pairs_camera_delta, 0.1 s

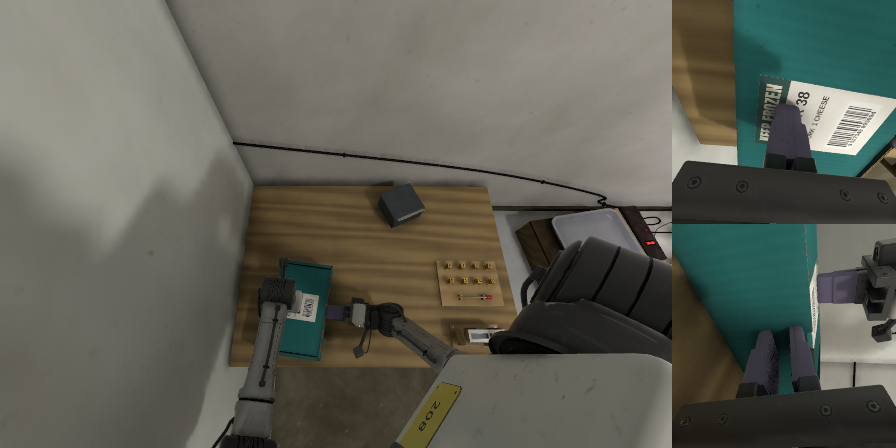R -13 263 880, -97 -4 24, -20 -42 -88, 14. L -143 232 854, -5 40 91, 99 15 -1, 0. Base. Head -49 66. Camera 979, 0 -41 -91

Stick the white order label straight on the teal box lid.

R: position x=-2 y=+0 z=+1 rotation rx=+0.0 ry=+0.3 rz=+0.0 grip=-1 | L: position x=+25 y=+6 z=+3 rotation rx=+0.1 ry=+0.3 rz=-0.3 | base forward=+0 left=+0 turn_left=+0.0
